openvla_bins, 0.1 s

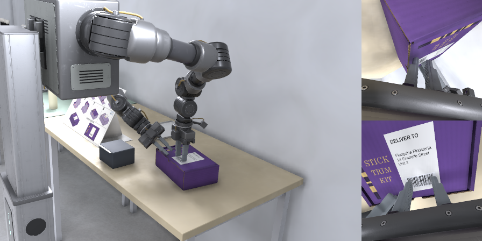R 1 142 1505, -8 94 33, 51 32 -80, 38. L -52 125 1547, 73 67 -18, 69 -70 18, 14. Base. Camera 716, 6 -94 -32

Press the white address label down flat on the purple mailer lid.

128 130 129 127 128 128 99 128 128 128 128 128 128 33 128 128 128
